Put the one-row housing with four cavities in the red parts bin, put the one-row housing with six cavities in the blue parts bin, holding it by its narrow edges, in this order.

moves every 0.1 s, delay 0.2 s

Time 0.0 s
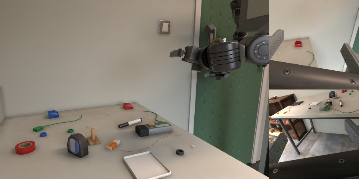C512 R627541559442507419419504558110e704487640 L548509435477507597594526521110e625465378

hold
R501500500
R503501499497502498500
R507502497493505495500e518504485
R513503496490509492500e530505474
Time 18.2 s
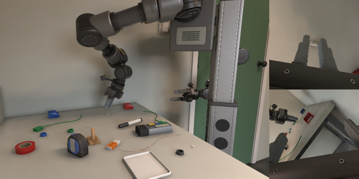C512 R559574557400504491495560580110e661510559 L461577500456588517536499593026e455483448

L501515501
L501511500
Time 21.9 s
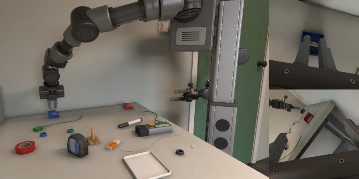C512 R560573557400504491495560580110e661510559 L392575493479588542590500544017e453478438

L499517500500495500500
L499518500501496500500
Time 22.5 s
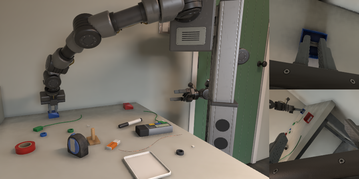C512 R559574557400504491495560580110e661510559 L392583493478588542588500548017e455485441

hold
hold
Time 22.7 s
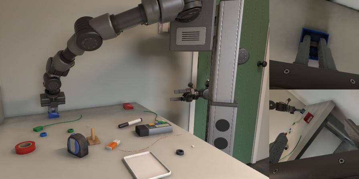C512 R559574557400504491495560580110e661510559 L392585493477588542588500548017e456487442

hold
L500500500499500500510
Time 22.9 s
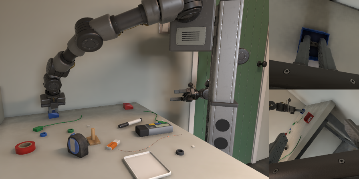C512 R559574557400504491495560580110e661510559 L392585493477588542588500548017e456487442

L500500500499500500504
hold
hold
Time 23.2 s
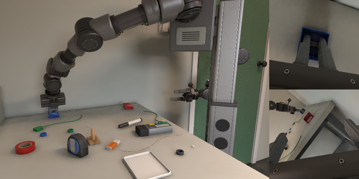C512 R559574557400504491495560580110e661510559 L392585493477588541588500548022e456486442

hold
hold
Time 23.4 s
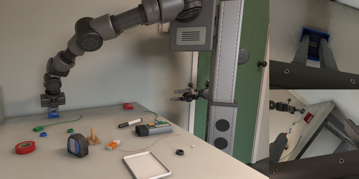C512 R559574557400504491495560580110e661510559 L392585493477588541588500548021e456486442

hold
L500493500
L500485500
L500478500
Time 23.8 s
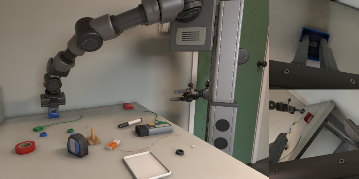C512 R559574557400504491495560580110e661510559 L392585493477588541588500548021e455486442

L501473498
L504464492
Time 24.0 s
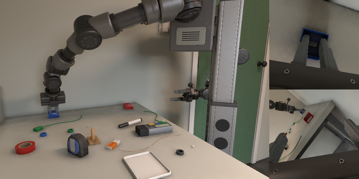C512 R559574557400504491495560580110e661510559 L392581494477588541588500548021e454482439

L507457485
L511461480
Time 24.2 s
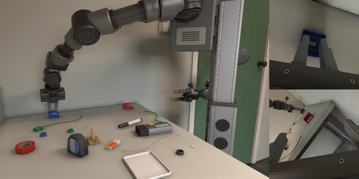C512 R559574557400504491495560580110e661510559 L392575493477588541588500548021e453475434

L512472479
L508486487
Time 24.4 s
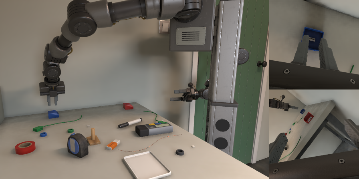C512 R559574557400504491495560580110e661510559 L394565489477588541588501548021e453467426

L503496495
hold
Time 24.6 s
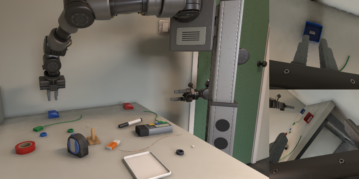C512 R560573556400503491495560580110e661510559 L397560485477588541587501548021e453464422

L499500501
hold
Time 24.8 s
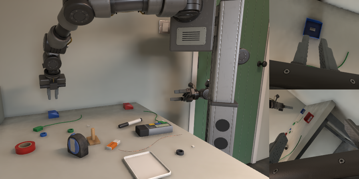C512 R559573557400504491495560580110e661510559 L397560485477588541588500548021e453464421

hold
hold
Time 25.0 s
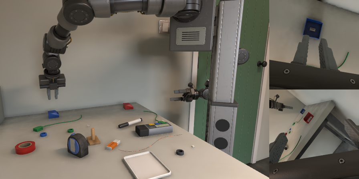C512 R559574557400504491495560580110e661510559 L397560485477588541588500548021e453464422

L500500500
hold
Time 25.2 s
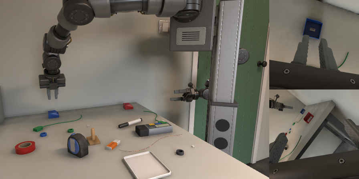C512 R559573557400504491495560580110e661510559 L397560485477588541588500548021e453464422

hold
hold
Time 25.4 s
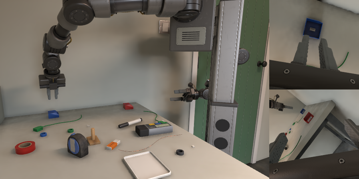C512 R559574557400504491495560580110e661510559 L397560485477588541588500548021e453464422

hold
hold
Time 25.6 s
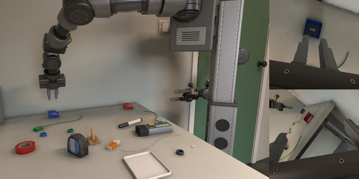C512 R559574557400504491495560580110e661510559 L397560485477588541588500548021e453464422

hold
hold
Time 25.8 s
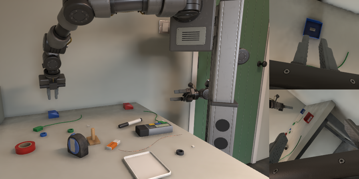C512 R559574557400504491495560580110e661510559 L397560485477588541588500548021e453464421

hold
hold
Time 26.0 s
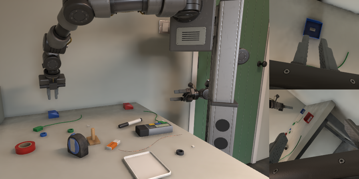C512 R559574557400504491495560580110e661510559 L397560485477588541588500548021e453464421

done
